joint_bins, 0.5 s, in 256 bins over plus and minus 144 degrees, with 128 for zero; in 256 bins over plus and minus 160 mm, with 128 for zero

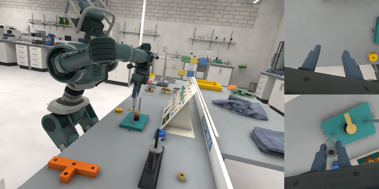R joints 110 31 -99 110 -64 86 -93, 363 -76 193, -17 3 -99, 18 98 0, 21. L joints 134 84 -110 129 -77 97 31, 336 329 234, 16 -5 -99, -25 -97 0, 48. Torso joints 350. Base. Camera 571 -902 448, -19 94 -28, 97 23 11

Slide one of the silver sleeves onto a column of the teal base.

127 128 127 128 127 127 128 27 128 128 128 128 128 128 128 111 128 128 128 128
